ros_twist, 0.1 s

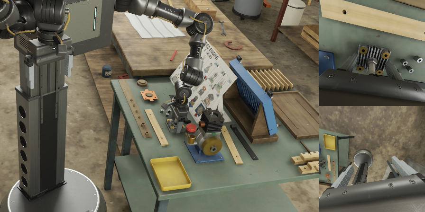R 477 -352 1391, 0 0 -100, 0 -100 0, 110. L 374 416 815, 0 0 -100, -89 46 0, 73. Base. Camera 1392 -956 2086, -52 63 -57, 69 71 15

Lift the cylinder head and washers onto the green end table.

right_twist: {linear: {x: 0.000, y: 0.000, z: 0.000}, angular: {x: 0.00, y: 0.00, z: 0.00}}
right_gripper: {position: 0.110}
left_twist: {linear: {x: 0.000, y: 0.000, z: 0.000}, angular: {x: 0.00, y: 0.00, z: 0.00}}
left_gripper: {position: 0.092}
cmd_vel: {linear: {x: 0.000, y: 0.000}, angular: {z: 0.00}}
